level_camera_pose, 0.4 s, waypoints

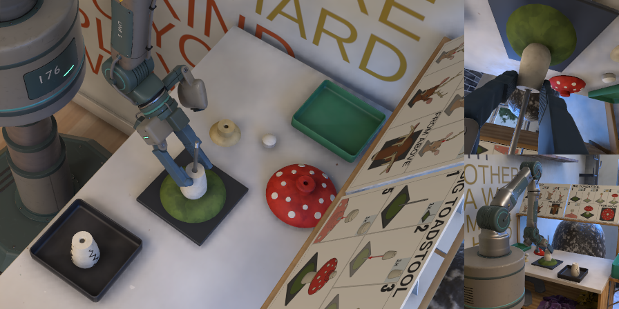R 43 1215 748, 61 66 -44, 60 -2 80, 43. Camera 1317, 7 84 54, 100 -8 0
R511804437561566456560498580043

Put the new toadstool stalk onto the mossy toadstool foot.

R511805437561566456560498580062
